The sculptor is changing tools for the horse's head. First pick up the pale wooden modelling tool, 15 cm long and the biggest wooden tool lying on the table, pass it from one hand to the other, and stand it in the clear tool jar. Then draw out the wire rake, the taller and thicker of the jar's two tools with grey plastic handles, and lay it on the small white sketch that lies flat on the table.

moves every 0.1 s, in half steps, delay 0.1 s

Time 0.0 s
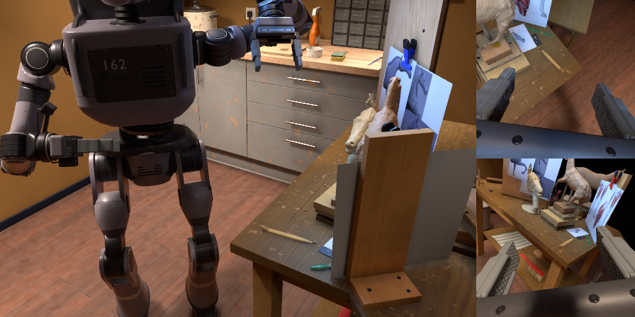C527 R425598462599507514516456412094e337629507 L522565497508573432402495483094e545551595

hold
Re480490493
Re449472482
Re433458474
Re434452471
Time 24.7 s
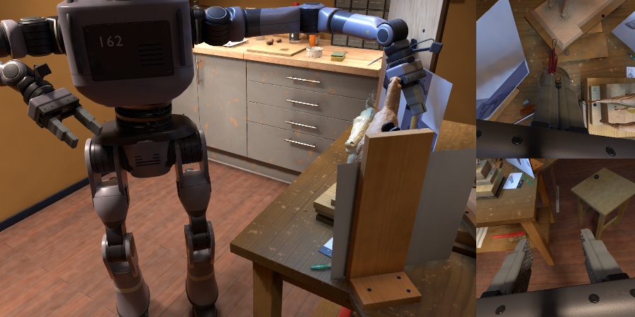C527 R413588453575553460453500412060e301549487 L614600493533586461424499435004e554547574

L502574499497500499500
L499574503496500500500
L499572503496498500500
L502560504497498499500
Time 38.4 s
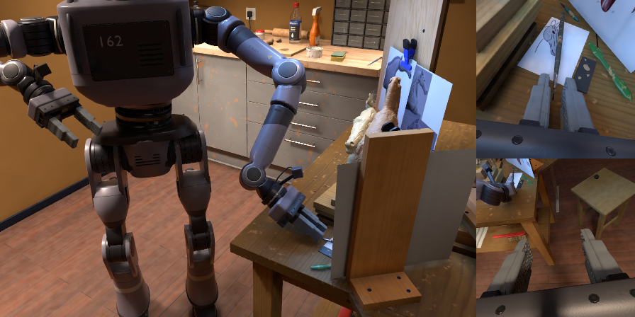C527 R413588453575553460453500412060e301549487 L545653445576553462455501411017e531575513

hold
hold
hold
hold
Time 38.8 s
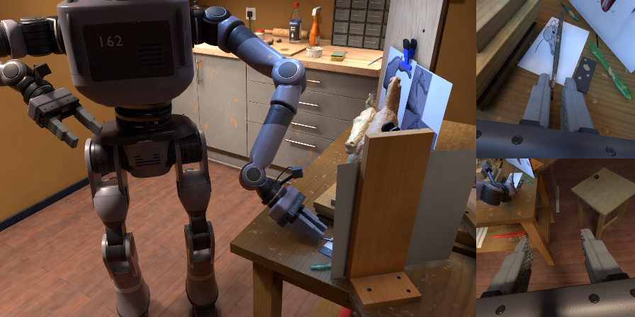C527 R413588453575553460453500412060e301549487 L545653445576553462455501411017e531575513

L491490504500500500512
L473472513
L458452519500502500540
L455438521500506500540
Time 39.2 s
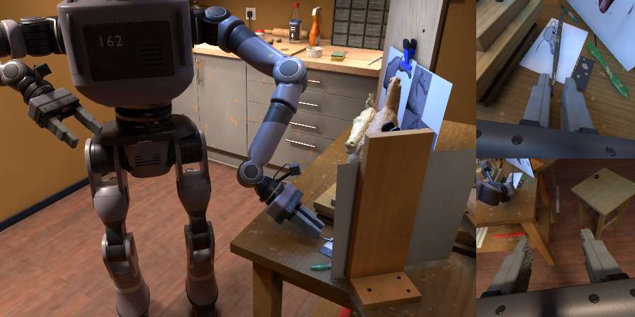C527 R413588453575553460453500412060e301549487 L541649447575553462454500411032e533572513

L458428519501510502512
L462422518501512502500
L467428516501514502500
L472436511500514500500e521462513
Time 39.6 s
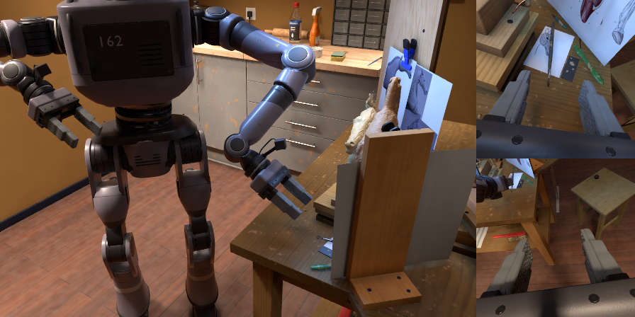C527 R413588453575553460453500412060e301549487 L532633451571554456447500415060e539564518

L481456506500508500500
L493480503
L500496500
hold
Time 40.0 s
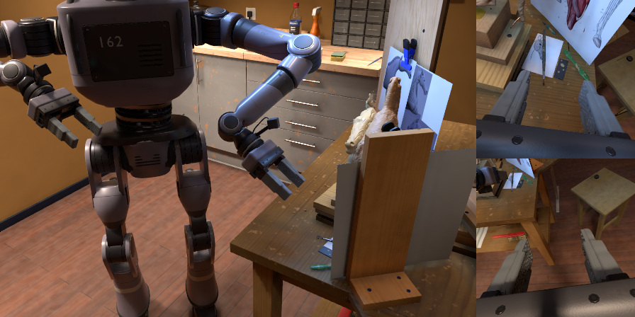C527 R413588453575553460453500412060e301549487 L529626452569555452443500418060e541560518

hold
hold
hold
hold
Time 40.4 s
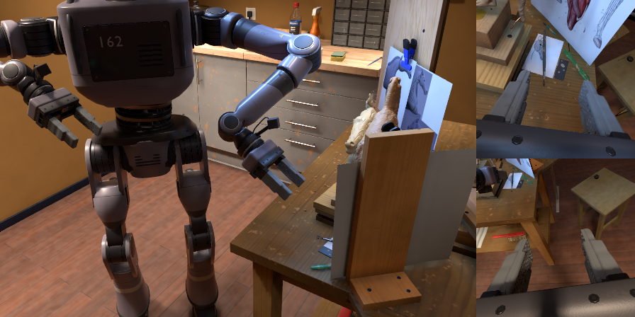C527 R413588453575553460453500412060e301549487 L529626452569554452443500418060e541560518

hold
hold
hold
hold
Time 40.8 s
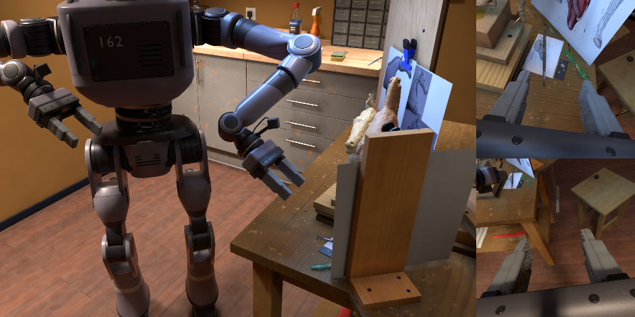C527 R413588453575553460453500412060e301549487 L529626452569554452443500418060e541560518

done
